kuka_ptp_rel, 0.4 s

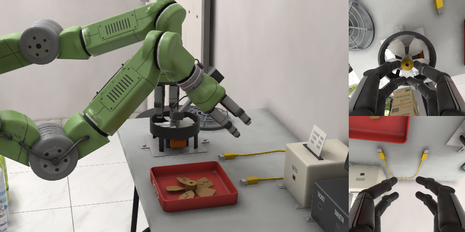R joints -4 16 28 91 36 -111 -54, 685 -152 120, 68 6 -73, -8 100 0, 37, tips 18 -27 147, 18 27 147, -18 27 147, -18 -26 146. L joints -18 20 77 13 126 140 -147, 578 36 83, 0 0 -100, -36 -93 0, 23, tips 19 19 147, 18 -19 147, -18 -7 143, -18 7 143. Torso joints 648. Base. Camera 211 -1291 609, 26 90 -36, 96 -28 0

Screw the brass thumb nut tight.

R: GRIP(37.0)
L: PTP_REL {A1 -0.88, A2 0.83, A3 -4.55, A4 5.58, A5 -3.02, A6 3.97, A7 22.45}
L: GRIP(32.2)
L: SET_thumb({thumb_x 0.1, thumb_y 6.0, thumb_z 0.4})
L: SET_index({index_x 0.0, index_y -4.2, index_z 0.2})
L: SET_middle({middle_x 0.0, middle_y -11.7, middle_z 2.8})
L: SET_ring({ring_x 0.0, ring_y 11.7, ring_z 2.8})
